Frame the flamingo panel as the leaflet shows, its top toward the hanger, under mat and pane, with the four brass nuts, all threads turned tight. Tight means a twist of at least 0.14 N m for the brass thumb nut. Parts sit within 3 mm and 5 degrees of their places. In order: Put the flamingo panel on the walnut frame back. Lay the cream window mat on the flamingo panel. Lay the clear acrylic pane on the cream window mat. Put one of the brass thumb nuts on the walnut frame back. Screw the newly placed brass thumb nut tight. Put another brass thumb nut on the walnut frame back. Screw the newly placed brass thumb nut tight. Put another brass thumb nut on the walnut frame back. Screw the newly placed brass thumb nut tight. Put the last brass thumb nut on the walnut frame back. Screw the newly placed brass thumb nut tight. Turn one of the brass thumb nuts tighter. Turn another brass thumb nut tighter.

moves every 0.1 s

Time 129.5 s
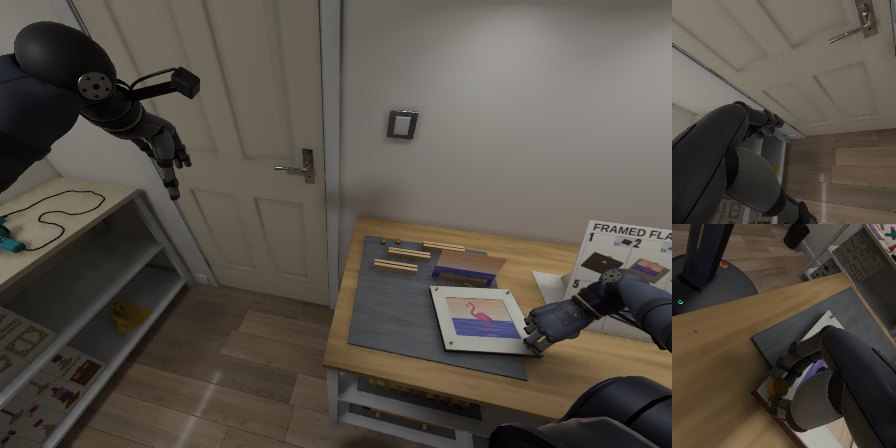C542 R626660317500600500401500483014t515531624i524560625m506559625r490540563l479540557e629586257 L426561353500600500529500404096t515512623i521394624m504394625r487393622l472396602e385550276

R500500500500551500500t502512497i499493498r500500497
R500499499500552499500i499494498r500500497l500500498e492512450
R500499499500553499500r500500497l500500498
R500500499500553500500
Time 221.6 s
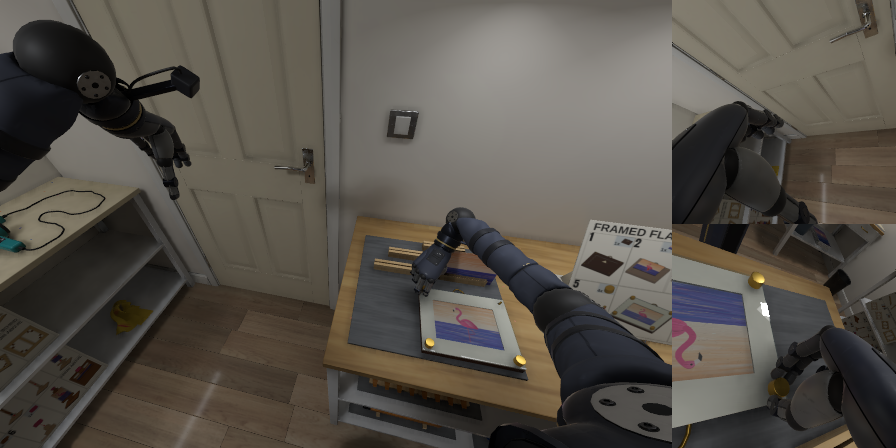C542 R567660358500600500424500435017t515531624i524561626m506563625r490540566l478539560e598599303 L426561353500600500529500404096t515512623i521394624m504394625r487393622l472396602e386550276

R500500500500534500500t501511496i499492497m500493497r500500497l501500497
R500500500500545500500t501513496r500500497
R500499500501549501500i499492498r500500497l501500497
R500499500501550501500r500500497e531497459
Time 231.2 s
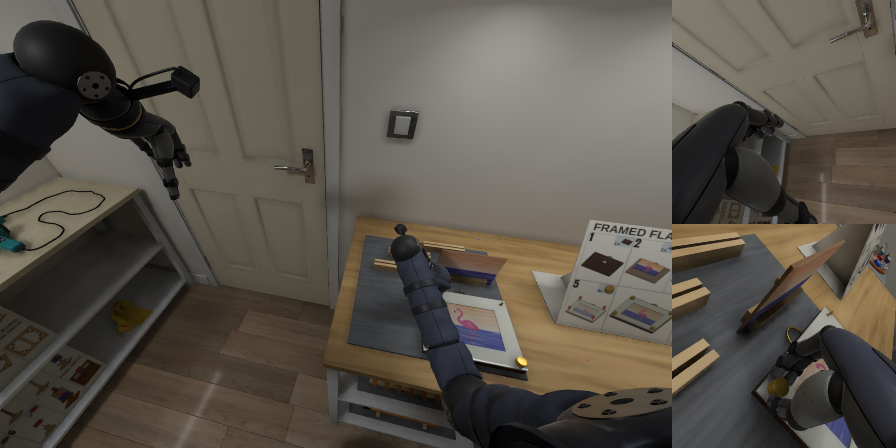C542 R568660358500600500599500513017t515531624i524562625m506563625r490543556l478542551e559632279 L426561353500600500529500404096t515512623i521394624m504394625r487393622l472396602e386550276

R500499500500461500500t500497500i500504500m500504500e536504474
R500499499500450501500t500494500i500506500m500506500r500499501l500499501
R500500499500445501500t500494500i500506500r500498504
R501500499500444500500l501498505e561485472
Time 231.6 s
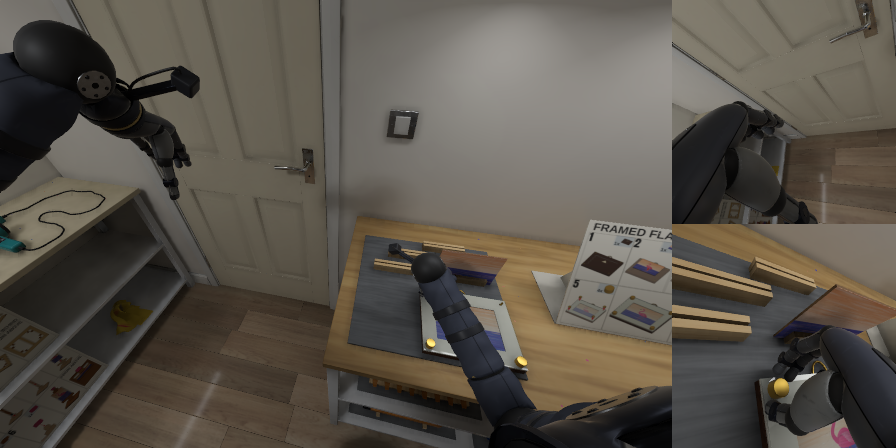C542 R568660358500600499565500576029t515525624i524569625m506569625r490541559l478541552e577632268 L426561353500600500529500404096t515512623i521394624m504394625r487393622l472396602e386550276

R500500500500444500500r500499507l500499503
R500500500500443501500m500501500l501499506
R500500500500443502500r500500504
R500500499500445502500r500500502l501499504
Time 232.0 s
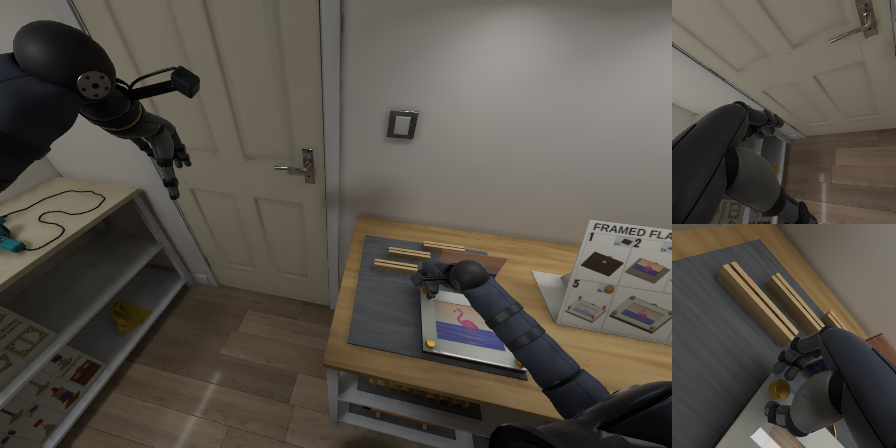C542 R567660358501600499486501599031t515524624i524569625m506570625r490541565l479540558e603619262 L426561353500600500529500404096t515512623i521394624m504394625r487393622l472396602e385550276

R501499499500449501500
R501499500500453501500r500500501
R501499501500455502500
R502499502500456502500
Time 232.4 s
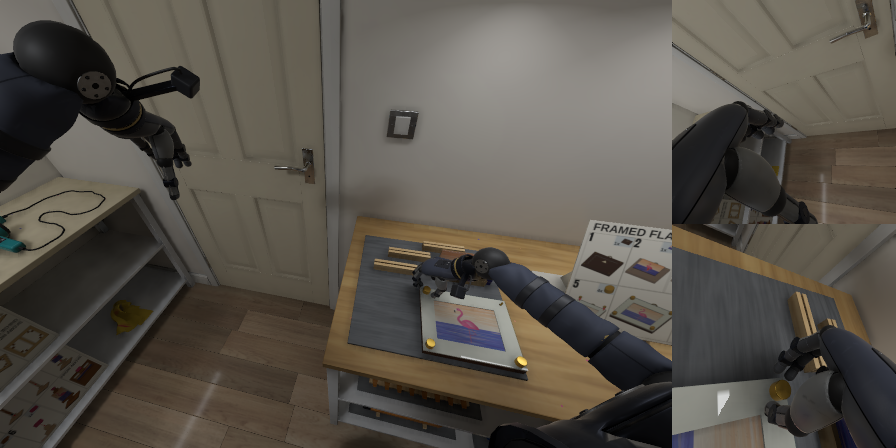C542 R567660358501600499425501566031t515524624i524569625m506570625r490540566l479539559e618601271 L426561353500600500529500404096t515512623i521394624m504394625r487393622l472396602e385550276

R502499502500455501500
R501499501500451501500
R500499500500447501500
R500500500500444501500
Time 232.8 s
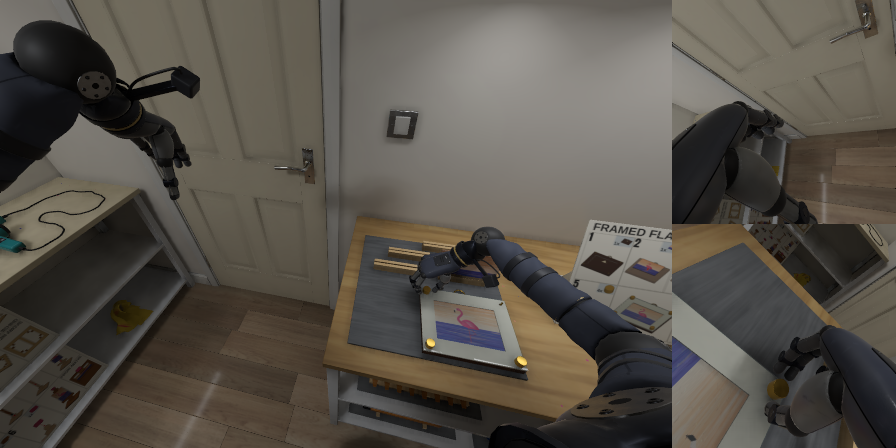C542 R568660358500600501400500497031t515524624i524569625m506570625r490540566l479539559e612600285 L426561353500600500529500404096t515512623i521394624m504394625r487393622l472396602e385550276

R499500501499444501500
R499499501499444500500e467493546
R500498500500447499500
R501498500500467499500
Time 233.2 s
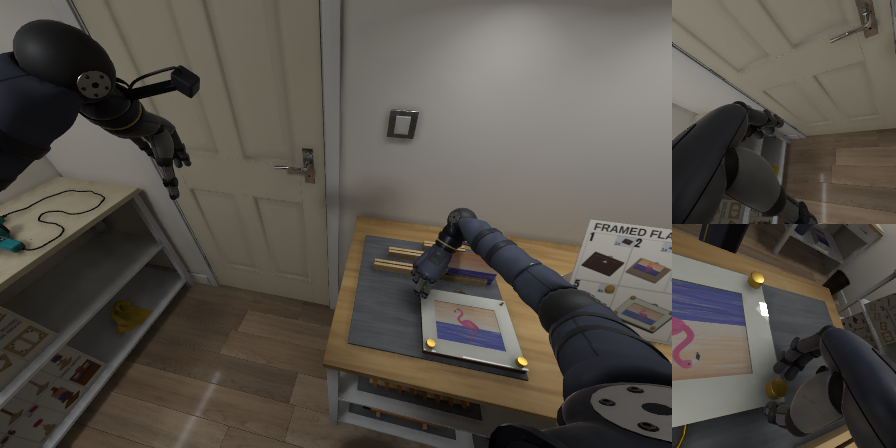C542 R567659358499600501431500428031t515524624i524569625m506570625r490540566l479539559e599598302 L426561353500600500529500404096t515512623i521394624m504394625r487393622l472396602e386550276

R500499500499488499500
hold
hold
Rt500504500i500496500m500496500
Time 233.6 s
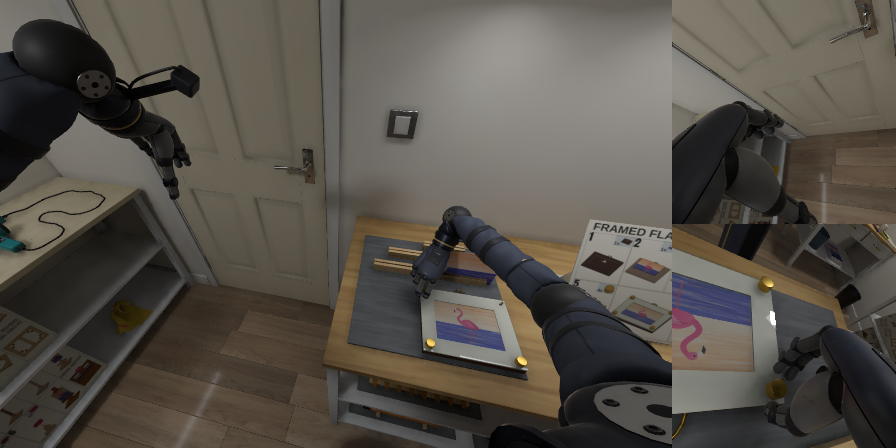C542 R568659358500600500434500425031t515524624i524569625m506570625r490540566l479539559e597598305 L426561353500600500529500404096t515512623i521394624m504394625r487393622l472396602e385550276

R500501500500501500500t500505500i500495500m500495500
Rt500505500i500495500m500495500
R501500500500501500500t500504500i500495500m500495500
R502500500t500504500i500495500m500495500
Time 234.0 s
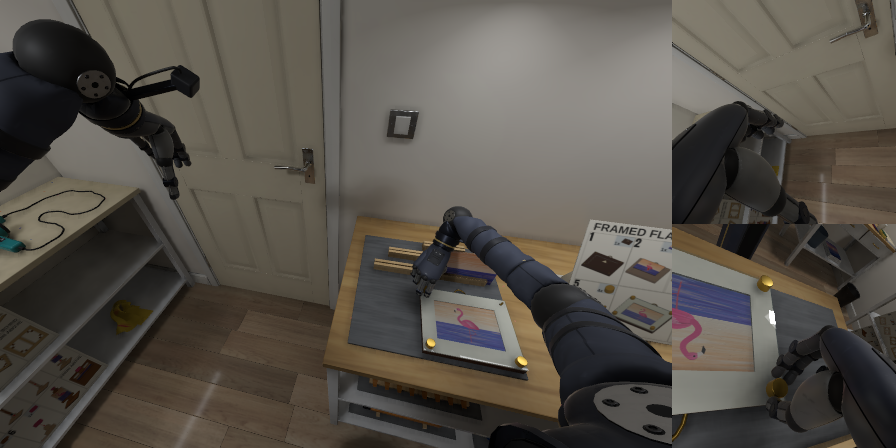C542 R568660358500600500433500426019t515529624i524563625m506563625r490540566l479539559e597598305 L426561353500600500529500404096t515512623i521394624m504394625r487393622l472396602e386550276

R501500500500501500500t500504500i500495500m500495500
R500500500500502500500t500499500m500497500
R500500500500505500500t501505499i499497499m500498499
R501500500500512500500t501511497i499496498m500496498r500500497l500500498
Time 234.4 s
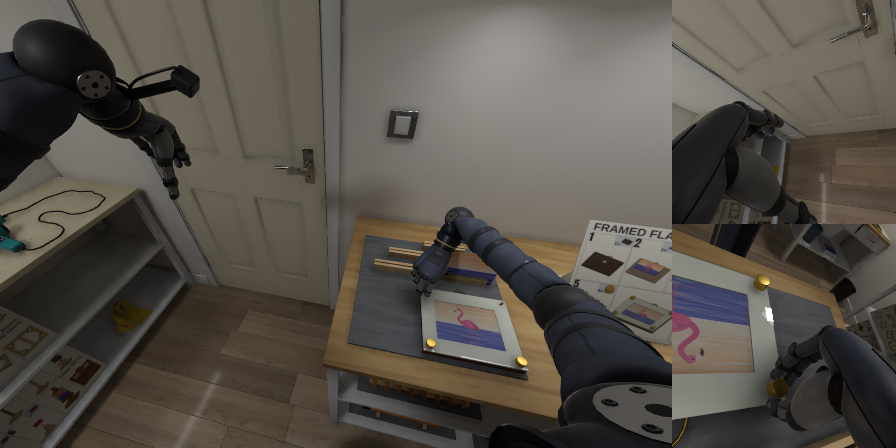C542 R568660358500600500429500430015t515530625i524560626m506561626r490540566l479539559e598598304 L426561353500600500529500404096t515512623i521394624m504394625r487393622l472396602e386550276

R501500500500521500500
R500500500500534500500m500496498r500500497l501500497
R500500500500545500500i499495499r500500497
R500499499501549500500l501501497
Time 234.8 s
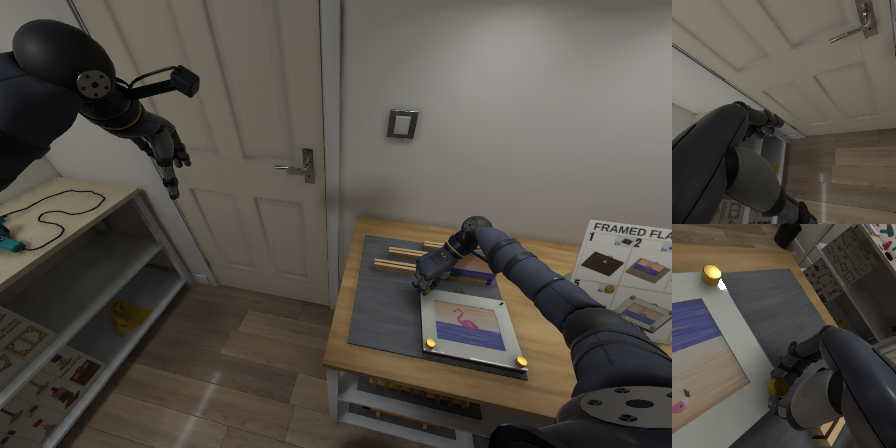C542 R568660358500600500403500477014t514532624i524561625m506561625r490540562l480539556e606600294 L426561353500600500529500404096t515512623i521394624m504394625r487393622l472396602e386550276

R500499500501550500500t502510497i499495498r500500497
R500500500500551500500t502511497i498494498m500494498r500500497l500500498
R500500500500551500500t503513496m500494497l500500498e526486466
R499499500501549500500i498493498r499501497l500500498e517495468
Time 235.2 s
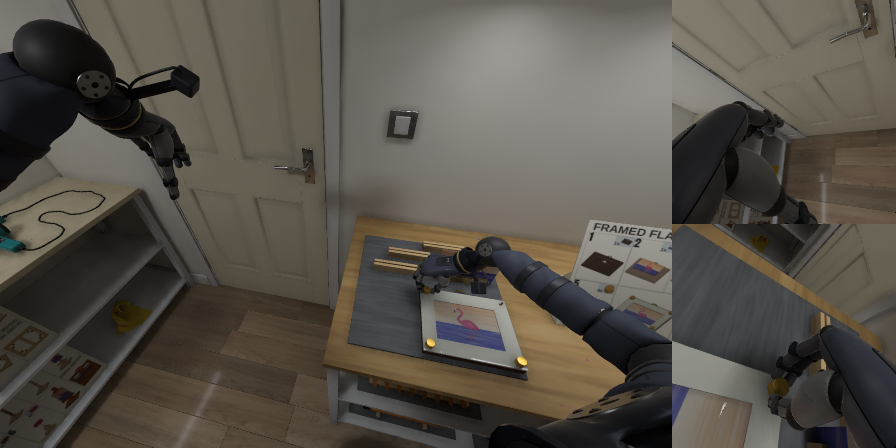C542 R568660358501600499413501550014t515532624i524561625m506561625r491540559l479540553e618597278 L426561353500600500529500404096t515512623i521394624m504394625r487393622l472396602e386550276

R499499500501546501500t502512496l500501498e498521465
R499499500501546501500e482539465
R500499500500547500500e474541471
R500499500500548499500t502513496m500495498r500501499l500501499
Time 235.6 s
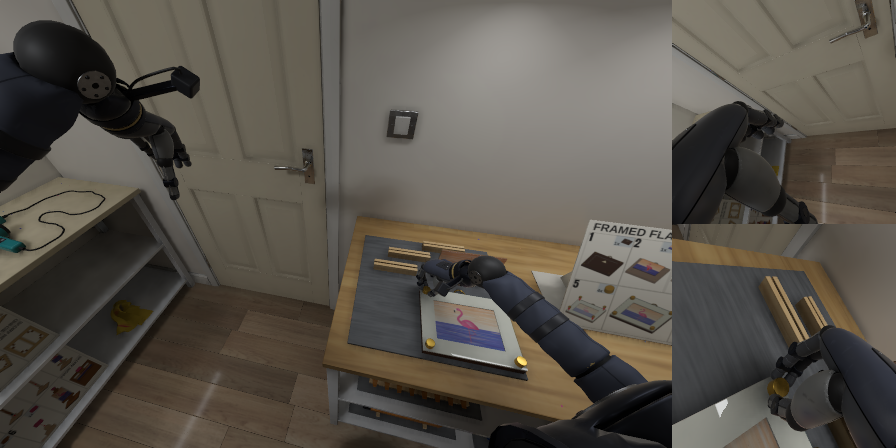C542 R568660358499600500465500594013t515532624i523560625m506561625r490541557l479541552e613609264 L426561353500600500529500404096t515512623i521394624m504394625r487393622l472396602e385550276

R500499500500550499500
R500499500500551499500
R500499501500551499500
R500499501499551499500
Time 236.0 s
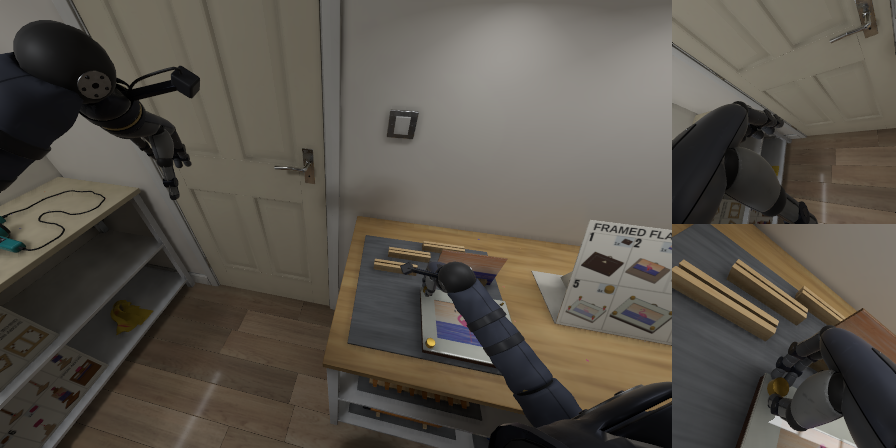C542 R568660358499600501538500592014t515532624i524561625m506561625r490542556l478541551e593626261 L426561353500600500529500404096t515512623i521394624m504394625r487393622l472396602e385550276

R499499500499552499500
R498499499499552499500
R498499499499551499500
R498499499498551499500e456499536
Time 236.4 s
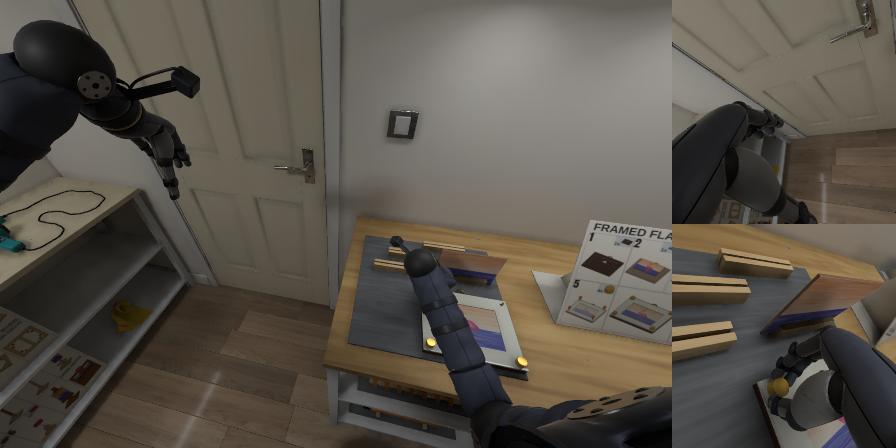C542 R569660358499600501592500540013t515532624i524561625m506561625r490542556l478541551e569633270 L426561353500600500529500404096t515512623i521394624m504394625r487393622l472396602e386550276

R499499500498551500500
R499499500499538500500
R498498499499517499500t501508498i499496499m500497499r500501499
Rt502509497i499495498m500496498
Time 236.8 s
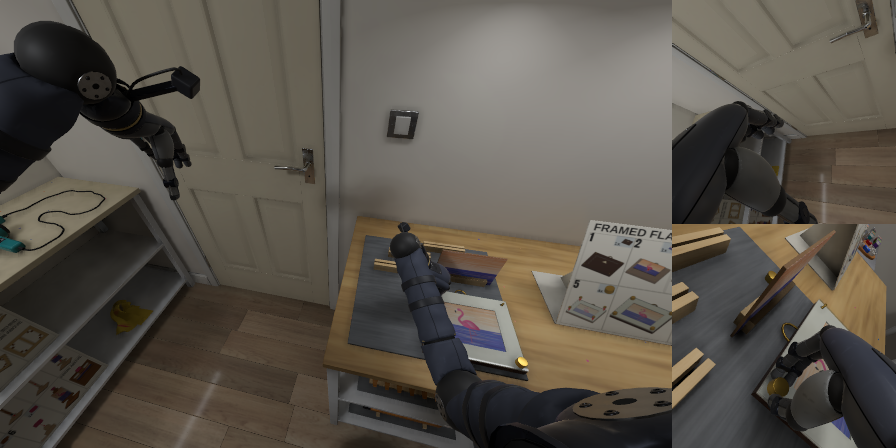C542 R568660358500600500600500497014t515532624i524561626m506561625r490542556l478541551e557631281 L426561353500600500529500404096t515512623i521394624m504394625r487393622l472396602e386550275

Rt502508498m500496499
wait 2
Rt501509498
R500497500
hold
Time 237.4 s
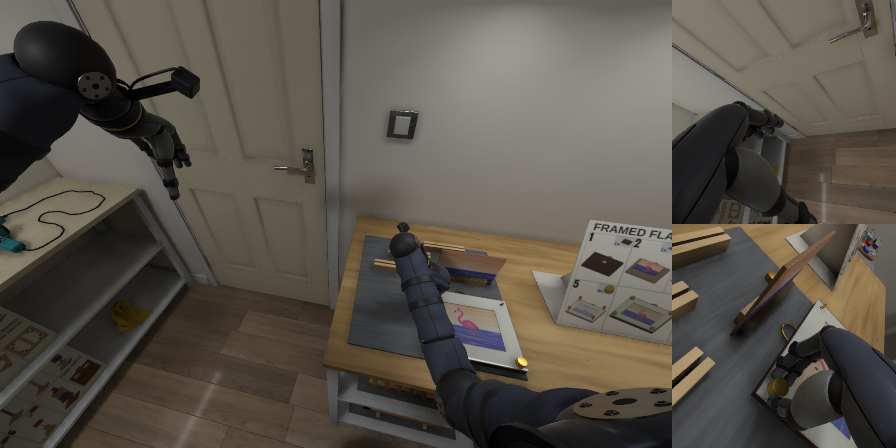C542 R568660358500600499600500498014t515532624i524561625m506561625r490543555l478541551e556631281 L426561353500600500529500404096t515512623i521394624m504394625r487393622l472396602e385550276

hold
Rt501508498i499495499
R499498500501498500500t500504499i500498499m500498499
R499498500500495500500t500499500i500500499m500501500
R500498499500486500500t500498500i500501500m500501500
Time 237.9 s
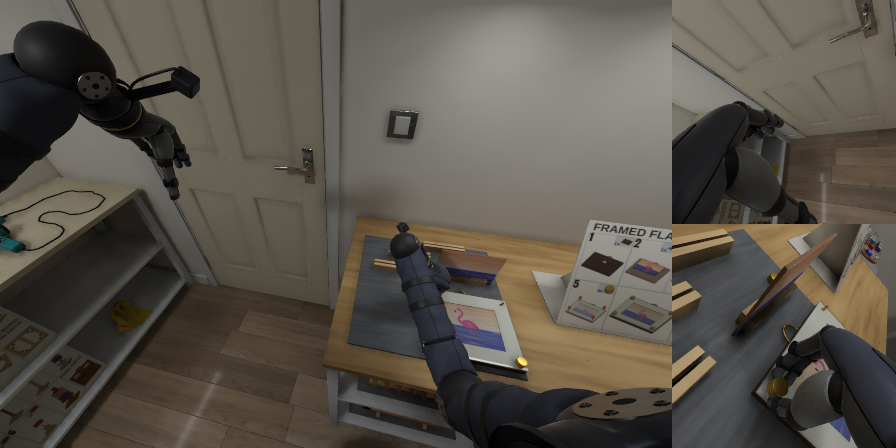C542 R568660358500600500600500501016t515531624i524562625m506562626r490543555l478541551e557631281 L426561353500600500529500404096t515512623i521394624m504394625r487393622l472396602e385550276

R500498499500475501500t500497500i500502500m500502500e524504483
R500499499500461501500t500496500i500504500m500503500
R500500500500450500500t500494500i500507500m500508499r500498502l500499501
R500501499500445500500r500499504l500499503e556494468
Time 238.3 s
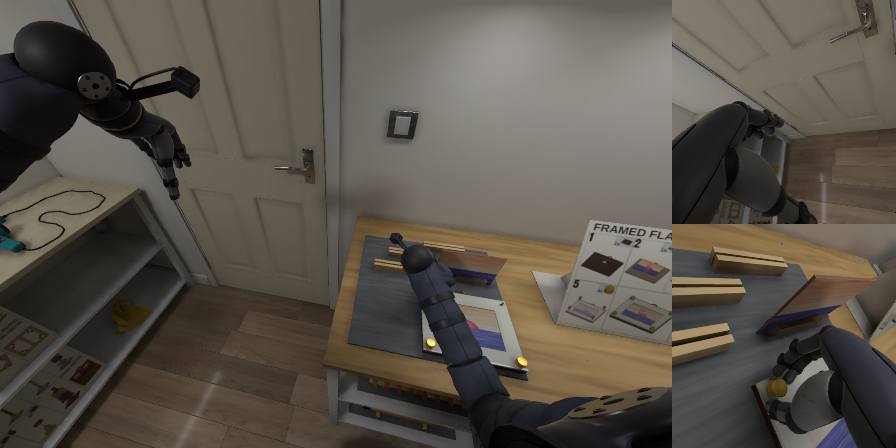C542 R568659358500600499585500553025t515526624i524567625m506566626r490542556l478541551e571632271 L426561353500600500529500404096t515512623i521394624m504394625r487393622l472396602e386550276

R500500499500444500500i500503500m500504500r500498507l501498506
R501500499500444501500l500500504
R501500500500444501500l500500502
R500500500500444501500r500500502l500500502
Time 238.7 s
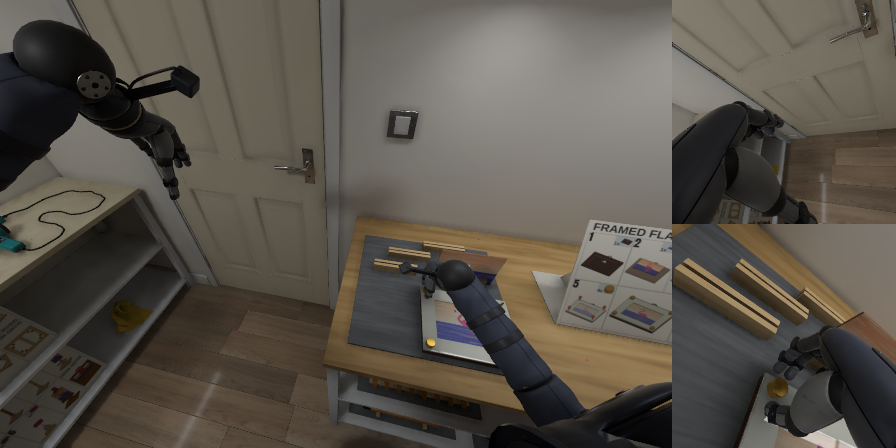C542 R568659358501600499517501598031t515524624i524570625m506570626r490540563l478540556e597623262 L426561353500600500529500404096t515512623i521394624m504394625r487393622l472396602e385550276

R500500500500445502500r500500502
R501500500500449502500r500500502
R502499500500453501500r500500502l500500502
R502499501500455501500
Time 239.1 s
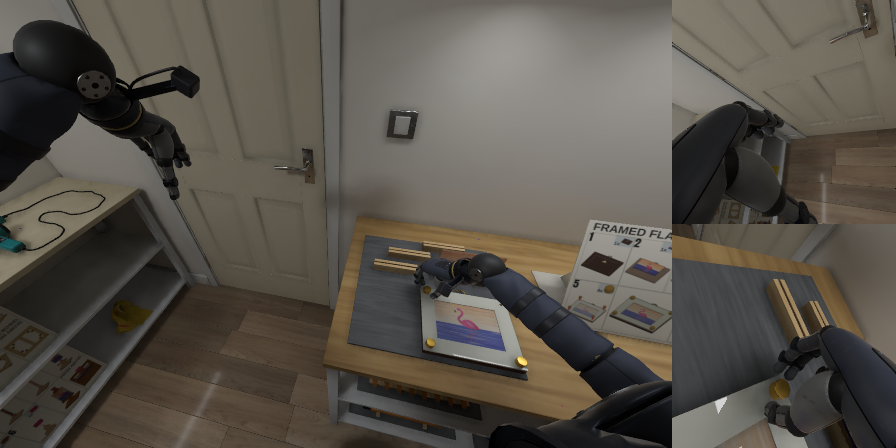C542 R568659358502600499444502582032t515523624i524570625m506570626r490540565l478540558e616604268 L426561353500600500529500404096t515512623i521394624m504394625r487393622l472396602e385550276

R502499501500456501500
R502499501500455502500l501499501
R501499501500451502500
R500500501500447501500
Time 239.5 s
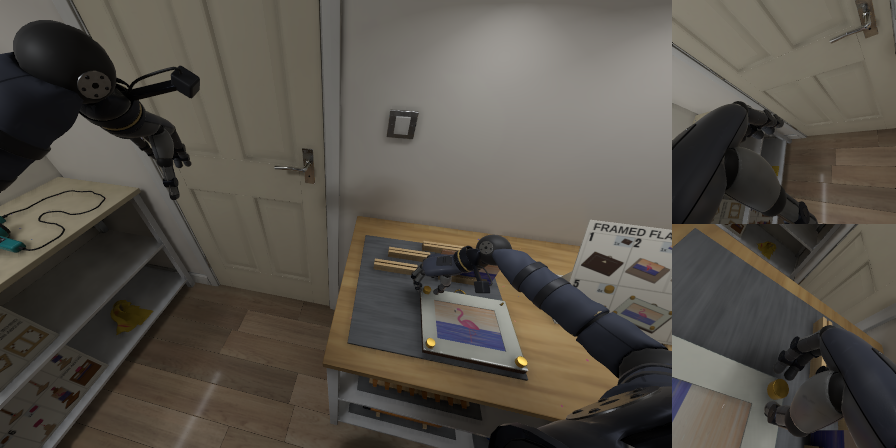C542 R568659358501600500404501528032t515523624i524570625m506570626r490540566l479539560e615600280 L426561353500600500529500404096t515512623i521394624m504394625r487393622l472396602e385550276

R500500501500444500500
R499499500499444500500
R499499500499444500500e467493545
R500499500499448500500
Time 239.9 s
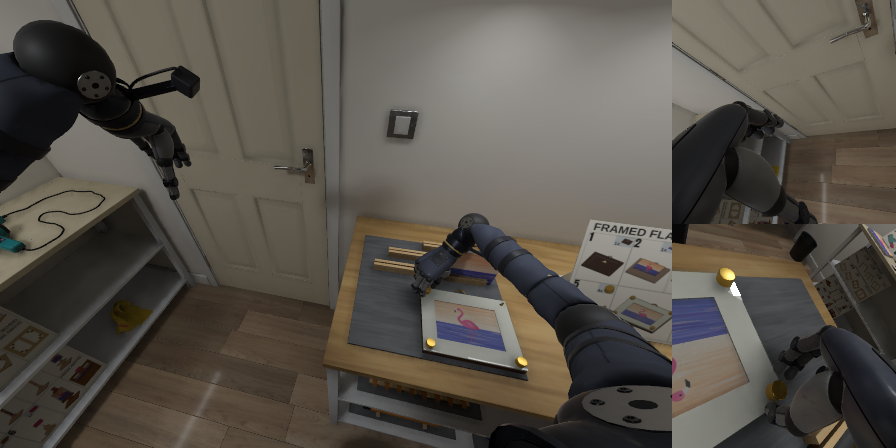C542 R568659358499600501415500448032t515523624i524570625m506570626r490540566l479539560e602600298 L426561353500600500529500404096t515512623i521394624m504394625r487393622l472396602e386550276

R501499501499467499500
R500499500500488499500
R501500499500498499500
hold
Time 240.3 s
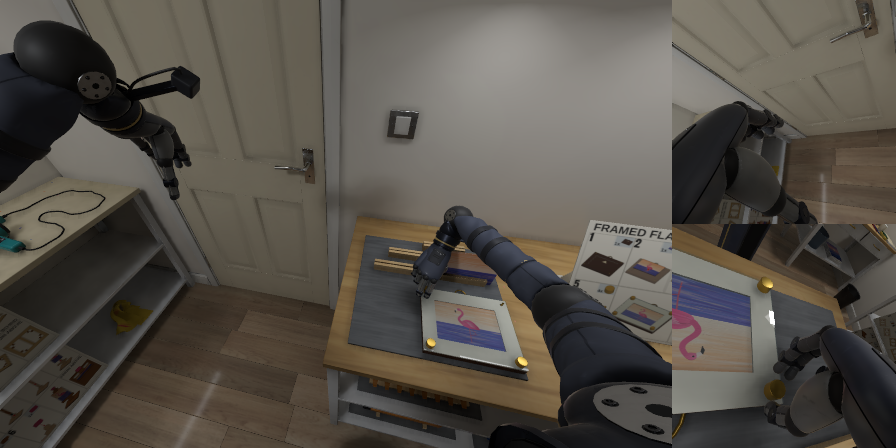C542 R568659358500600501434500425032t515523624i524570625m506570626r490540566l479539560e597598304 L426561353500600500529500404096t515512623i521394624m504394625r487393622l472396602e386550276

Rt500504500i500496500m500495500
Rt500505500m500494500
R500501501t500505500i500495500m500494500
R501501501499501499500t500505500i500495500m500494500
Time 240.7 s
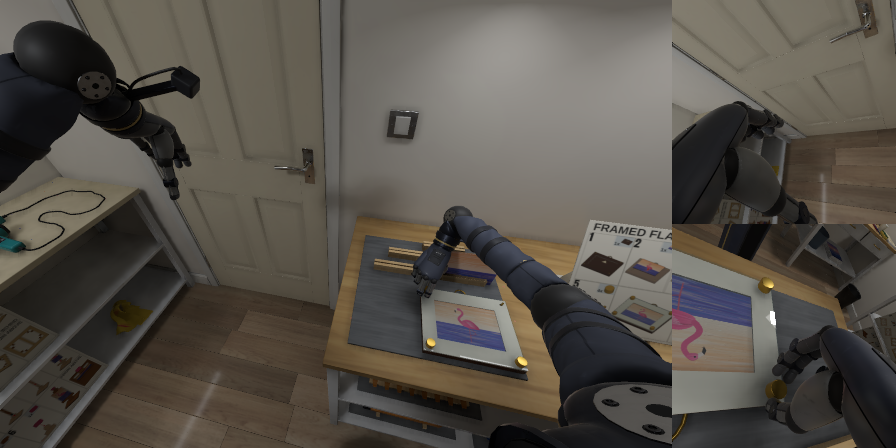C542 R568659358500600500434500425022t515528624i524565625m506565626r490540566l479539560e597598305 L426561353500600500529500404096t515512623i521394624m504394625r487393622l472396602e386550276

R502501500t500504500i500495500m500494500
R502501500500501500500t500502500i500495500m500494500
R502501500t500499500i500495500m500499499
R502501500500502500500t500503499i499499499m500496498
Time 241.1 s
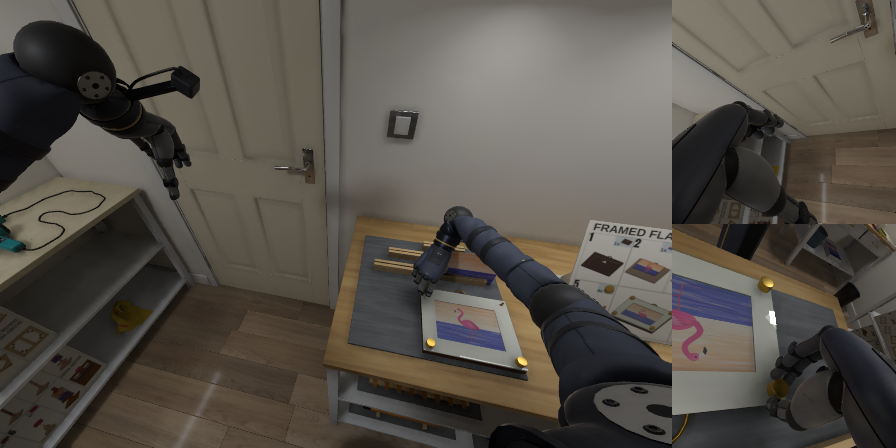C542 R569660358500600499433500426017t515529625i524560626m506562627r490540566l479539560e597598305 L426561353500600500529500404096t515512623i521394624m504394625r487393622l472396602e386550276

R502501500500505500500t501509498i499498499m500494497r500500499l500501498
R502500500500512500500t501514496i499495498m500491497r500500497l500500497
R501500500500521500500t501515496i499493498m499490496l501500497
R501500500500534500500t502513496r500500497l501500497
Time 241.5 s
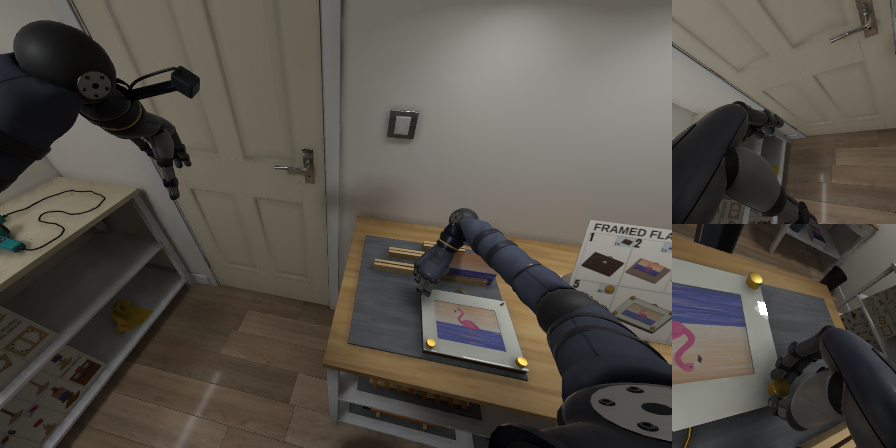C542 R569660358500600499421500439014t514532624i524560625m506561626r490540563l479539557e599599301 L426561353500600500529500404096t515512623i521394624m504394625r487393622l472396602e386550276

R501500500500545500500r500500497
R501500500501550500500r500500497l500500498e533499460
R501499500501552500500r500500497l500500498
R501499500500552500500
